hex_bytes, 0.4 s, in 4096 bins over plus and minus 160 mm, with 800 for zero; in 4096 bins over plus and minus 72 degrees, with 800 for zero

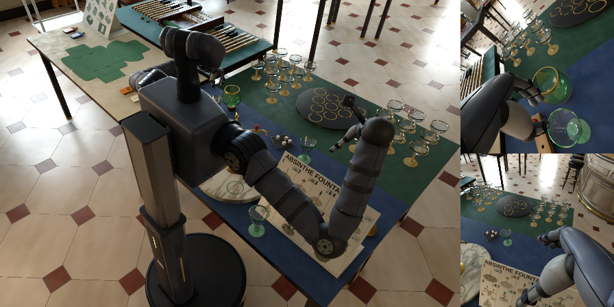R 357 672 752, -34 87 36, 73 0 69, 96, tips 15 -12 123, 21 106 124, 4 106 125, -13 107 122, -28 104 102. L -54 992 1536, 1 100 0, -71 0 -70, 30, tips 15 -24 124, 24 -69 125, 6 -70 126, -10 -40 66, -22 -39 59. Base. Camera 1193, 1 70 72, 100 -2 0

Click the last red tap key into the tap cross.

80080080080080080000080080080080080080080080080080080080080080080048E61CB307FD7FA4FFAF4800800800800800800800800800800800800800800800800800800
